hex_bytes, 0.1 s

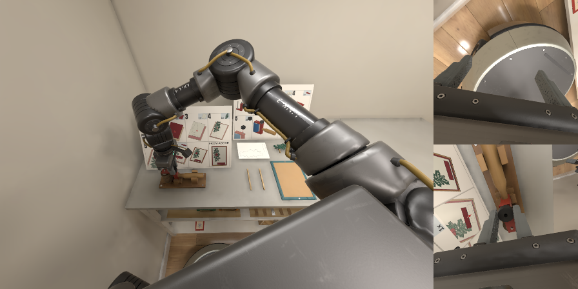R -179 514 321, 0 100 0, -5 0 -100, 26. L -257 1068 -113, 17 97 19, 70 -26 67, 110. Head -22 49. Camera 1446, 0 75 66, 100 0 0

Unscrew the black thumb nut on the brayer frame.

8008008007FE7FB557D5E800800800800800800000800800
